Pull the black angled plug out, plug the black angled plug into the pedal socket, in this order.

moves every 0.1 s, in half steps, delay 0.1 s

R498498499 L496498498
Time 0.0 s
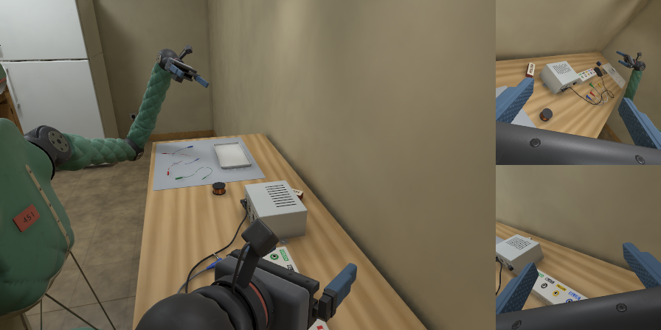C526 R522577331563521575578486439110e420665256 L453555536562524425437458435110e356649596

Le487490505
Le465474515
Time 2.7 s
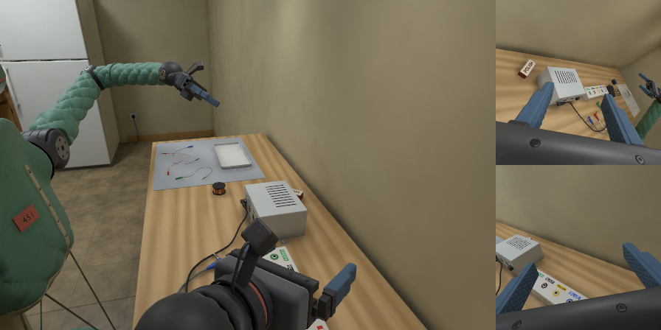C526 R523577331563521575578486439110e420665256 L473568500575532443465445424053e326558601

L512528457498490506500e528390460
L508524466498492504500e527396457
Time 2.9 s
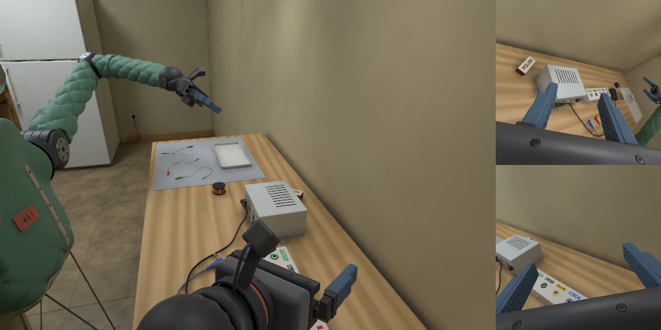C526 R523577330563521575578486438110e420665256 L475572495577534445470444423053e329546597

L505522467498494504500e531408459
L506526466498494506500e545460482
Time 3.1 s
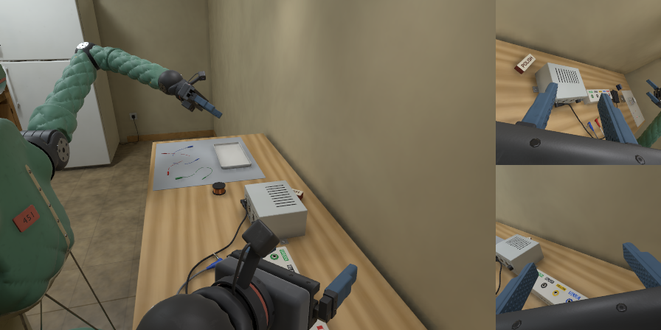C526 R522577330563521575578486438110e420665256 L476574492577534447472443423053e331536592

L508534460499490506500e566516509
L510540461497488507500e578536516
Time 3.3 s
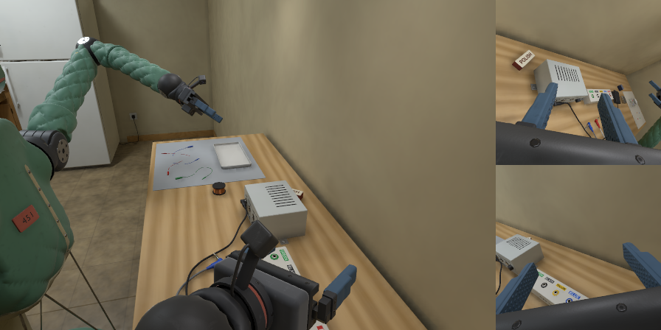C526 R522577330563521575577486438110e420665256 L477578487578536449476442422053e337538593

L511542459497488507500e579522508
L509546454497488507500e582504496
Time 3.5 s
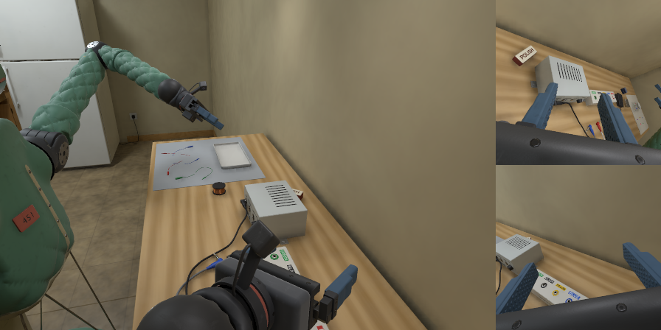C526 R523577331563521575578486438110e420665256 L479583483579538452481441422053e344541594

L506550450497486507500e585490484
L507556449497486507500e594492484
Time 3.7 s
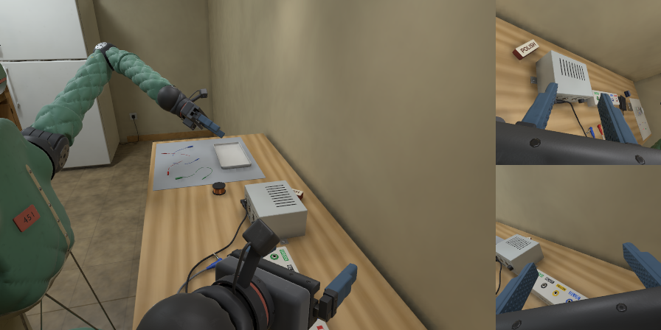C526 R523577331563521575578486439110e420665256 L480589478580540456487440421053e352540593

L509562449497486507500e604502482
L510568452496484509500e610508478
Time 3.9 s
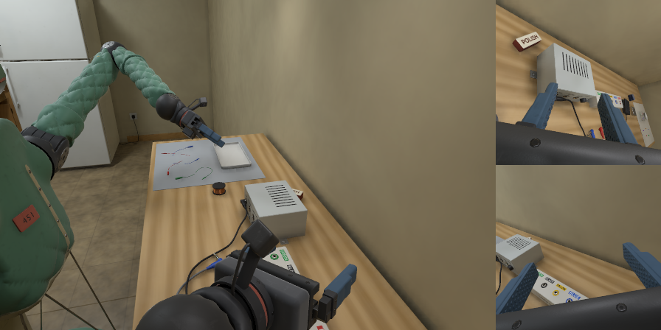C526 R522577330563521575578486438110e420665256 L481596472582542460493438421053e363540591

L509576454496484509500e613508470
L510584452497484512500
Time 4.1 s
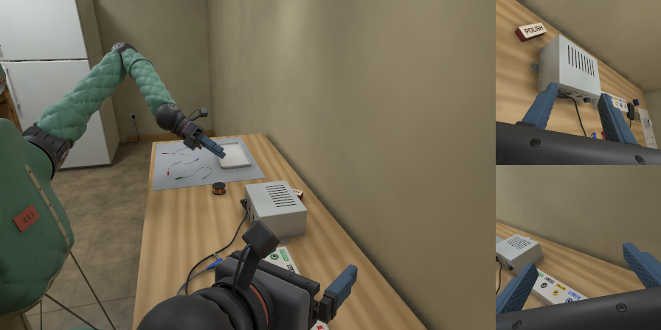C526 R523577330563521575578486438110e420665256 L483604467582544464500437422053e374541588

L513584455497484512500
L514582462496484509500
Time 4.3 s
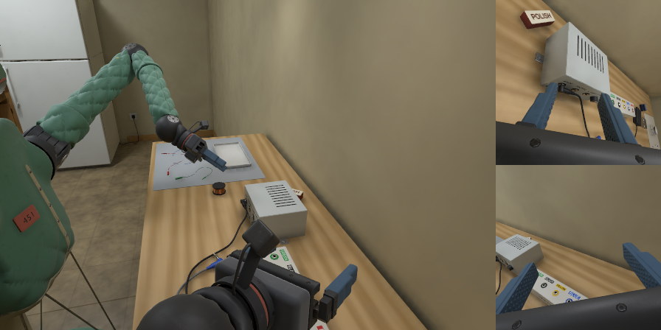C526 R523577330563521575578486438110e420665256 L484614462582548469508437423053e387541584

L516572474497486507500
L514560482498488506500e579518464
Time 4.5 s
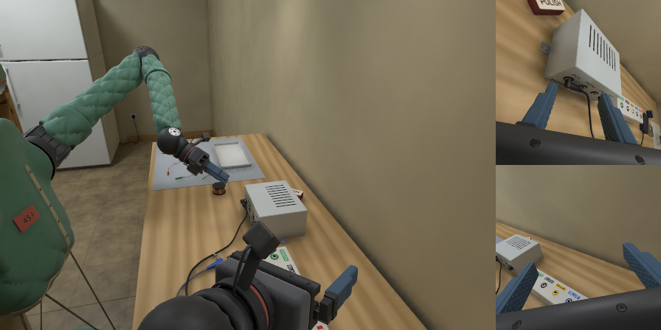C526 R523577330563521575578486438110e420665256 L486622458582550473514436425053e396544580

L514544488498492504500
L511528494
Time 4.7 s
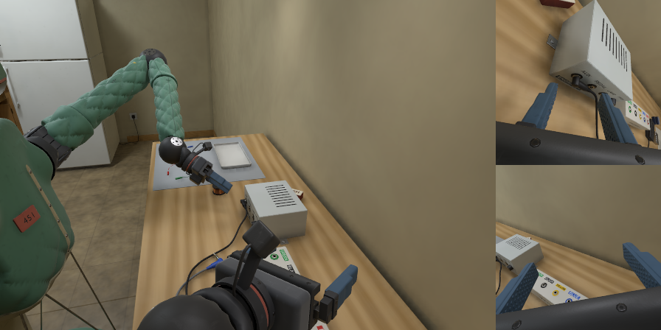C526 R523577330563521575578486439110e420665256 L488627457582551475518436425053e402546577

L505514498
L499504502
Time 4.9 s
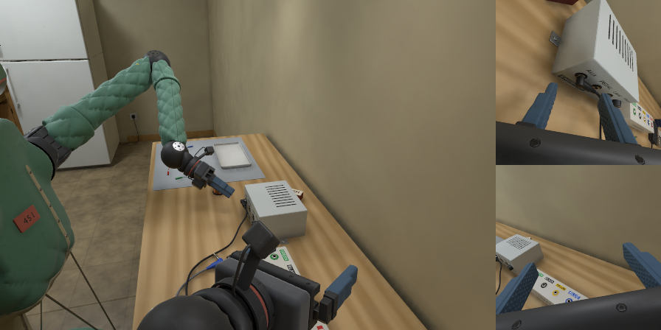C526 R523577330563521575578486439110e420665256 L489629456582551475518436425053e404547577

hold
hold
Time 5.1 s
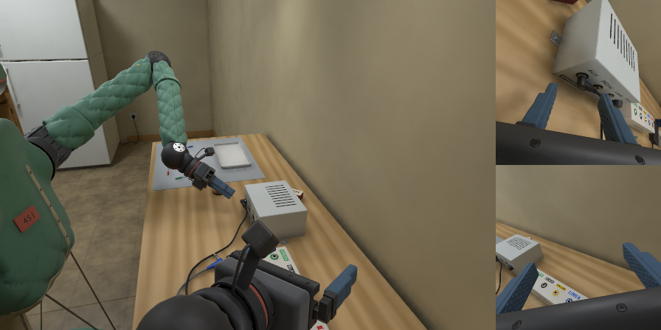C526 R522577330563521575578486438110e420665256 L489630456582551475518436425053e404547577

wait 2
L497496503
L497494503
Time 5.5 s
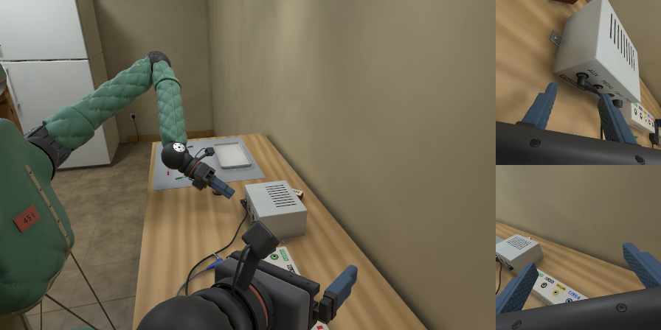C526 R523577330563521575578486438110e420665256 L489630456582551475518436425053e404547577

hold
hold
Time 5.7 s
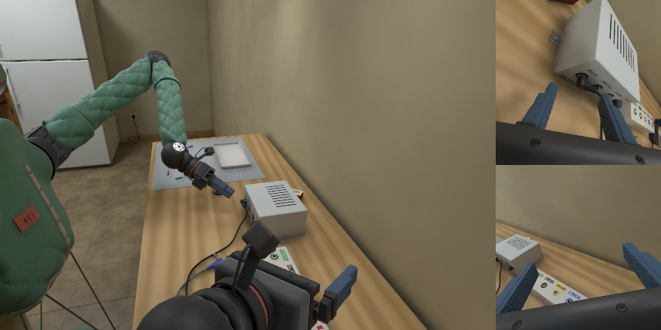C526 R523577330563521575578486439110e420665256 L489629457582551475518436425053e404547577

hold
L513510490
L526522481
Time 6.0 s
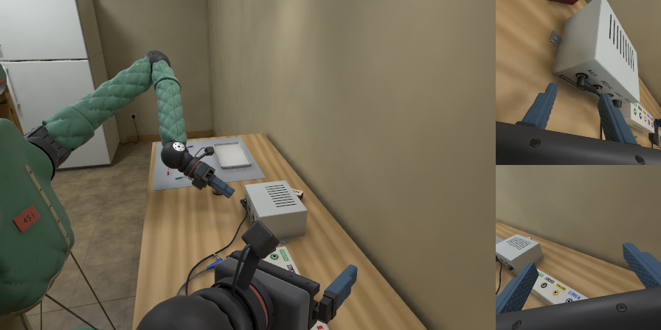C526 R523577330563521575578486439110e420665256 L489629456582551475518436425053e406547576

L532524481
L529518488
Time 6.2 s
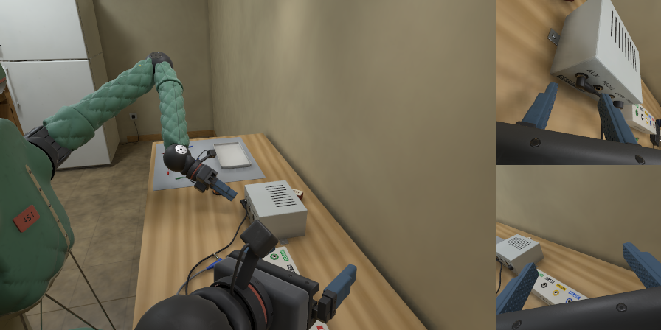C526 R523577330563521575578486438110e420665256 L493633454582551475518436425053e411549573

L521510496
L512506498
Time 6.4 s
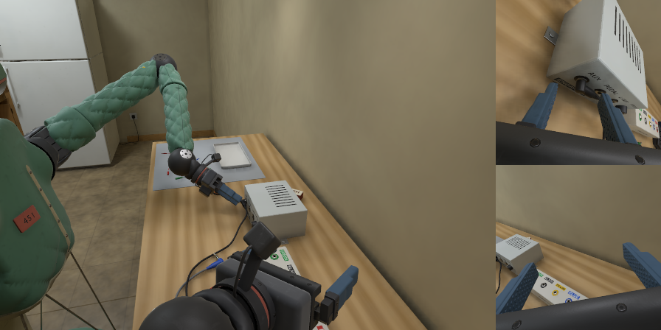C526 R523577330563521575578486439110e420665256 L496635453582551475518436425053e413550572

L507502499
hold
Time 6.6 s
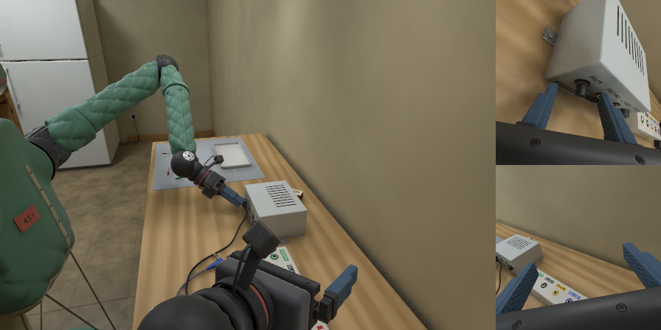C526 R523577330563521575578486439110e420665256 L497635452582551475518436425053e414550572

hold
L499498502500500500460
